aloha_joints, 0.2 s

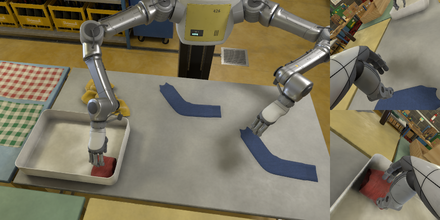R joints 68 72 -94 85 51 -30 65, 759 -484 68, 7 -1 -100, 99 -11 7, 50, tips 14 20 134, 24 86 135, 6 87 135, -12 82 131. L joints 69 67 -66 109 88 -50 3, 666 202 175, -1 0 -100, -59 81 0, 44, tips 14 -21 134, 25 -81 135, 7 -81 135, -11 -81 131. Torso joints 716. Base. Camera 1280 -214 1065, -62 0 -79, -1 100 1
[1.208, 1.168, -1.159, 1.901, 1.536, -0.868, 0.045, 0.43, 0.014, -0.021, 0.134, 0.025, -0.081, 0.135, 0.007, -0.081, 0.135, -0.011, -0.081, 0.131, 1.186, 1.256, -1.633, 1.479, 0.888, -0.523, 1.137, 0.48, 0.014, 0.020, 0.134, 0.024, 0.086, 0.135, 0.006, 0.087, 0.135, -0.012, 0.082, 0.131, 0.716, 0.000, 0.000, 0.000]

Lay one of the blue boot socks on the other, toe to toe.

[1.207, 1.167, -1.160, 1.901, 1.534, -0.866, 0.045, 0.43, 0.013, -0.021, 0.134, 0.025, -0.081, 0.135, 0.007, -0.081, 0.135, -0.011, -0.081, 0.131, 1.285, 1.305, -1.665, 1.535, 1.002, -0.574, 1.065, 0.44, 0.013, 0.020, 0.135, 0.025, 0.081, 0.136, 0.006, 0.082, 0.135, -0.012, 0.083, 0.132, 0.717, 0.000, 0.000, -0.001]
